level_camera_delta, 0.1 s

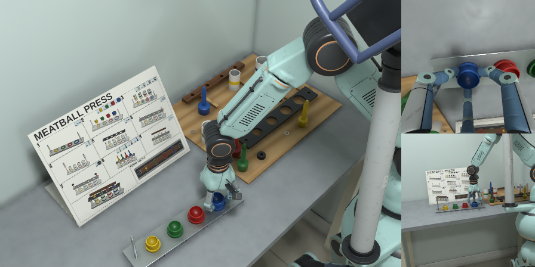R 41 1091 777, 0 100 0, -100 0 -4, 41, tips 0 -28 147, 24 15 147, -26 14 147. Base. Camera 1128, 0 73 69, 100 0 0

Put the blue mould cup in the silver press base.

R500501500500500500510t500494500i505503500m495503500
